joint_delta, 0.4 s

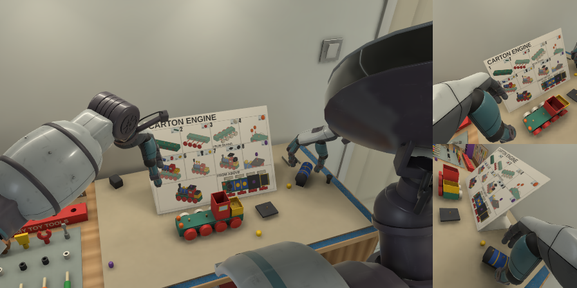R joints 94 65 -72 102 85 -51 -9, 740 -306 82, -1 1 -100, 73 68 0, 62, tips 21 17 153, 34 100 155, 9 100 155. L joints 103 65 -66 118 78 -74 51, 669 232 237, -19 -23 -96, -98 12 16, 68, tips 21 -13 153, 34 -102 155, 9 -102 154. Torso joints 418. Base. Camera -66 326 822, 78 -28 -56, -33 -94 2

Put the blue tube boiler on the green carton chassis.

R478496497492489524495497t500501500i500499500m500498500 L500500500500500500500499t500500500i500500500m500500500 B500500500
